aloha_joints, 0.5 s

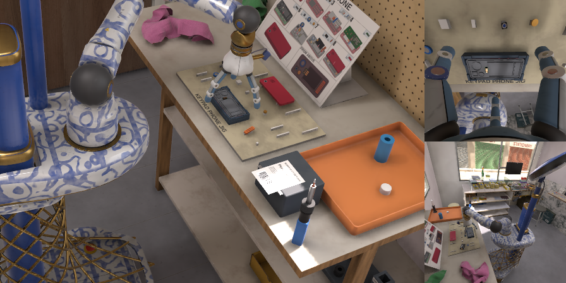R joints 124 -65 83 108 64 89 60, 473 -6 65, -2 0 -100, -40 -92 1, 142, tips 0 -82 147, 71 41 147, -70 41 146. Torso joints 547. Base. Camera -265 -1440 1351, 32 66 -68, 93 -35 10
[2.160, -1.140, 1.455, 1.893, 1.108, 1.555, 1.048, 1.00, 0.000, -0.082, 0.147, 0.071, 0.041, 0.147, -0.070, 0.041, 0.146, 0.547, 0.000, 0.000, 0.000]

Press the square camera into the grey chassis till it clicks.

[2.174, -1.131, 1.473, 1.869, 1.104, 1.546, 0.998, 0.77, 0.000, -0.064, 0.147, 0.053, 0.031, 0.147, -0.051, 0.030, 0.147, 0.547, 0.000, 0.000, 0.000]
